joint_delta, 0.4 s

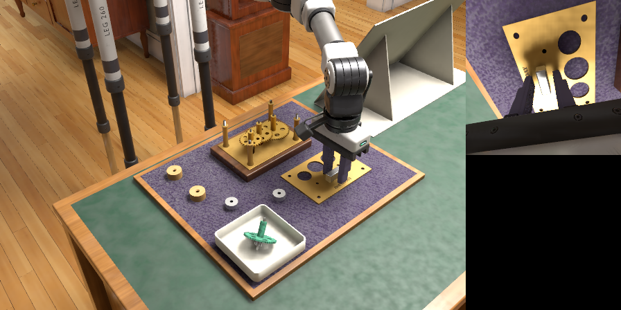R joints -32 87 94 60 91 85 57, 896 15 31, 0 0 -100, -100 -8 0, 30. Torso joints 605. Base. Camera 1427 -560 697, -66 41 -63, 56 83 -4

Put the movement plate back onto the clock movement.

R500500500500500500500472
